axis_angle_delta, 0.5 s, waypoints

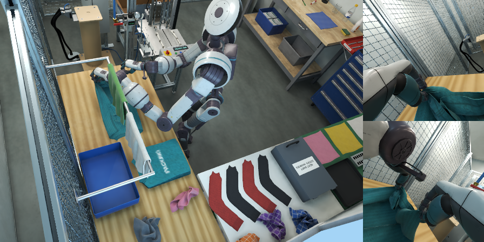R 629 54 168, 48 -6 -88, 87 -11 48, 0, tips 23 52 152, 31 71 155, 6 66 153. L 801 174 136, 41 -7 -91, -90 15 -41, 0, tips 21 -44 154, 31 -64 156, 6 -62 153. Base. Camera 196 1384 1669, -4 -57 -82, -96 -20 19

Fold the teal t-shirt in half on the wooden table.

right position: -0.1 0.0 0.1; rotation: -0.05 -0.42 -0.90 2.5; thumb: 0.2 2.6 -1.2; index: -0.2 -2.2 -0.9; middle: 0.0 -0.7 -0.3
left position: 0.1 0.3 2.8; rotation: -0.17 -0.91 -0.38 8.5; thumb: 0.5 -3.5 -1.5; index: -0.3 2.5 -1.2; middle: 0.1 0.8 -0.4
base: 0.0 0.0 0.0
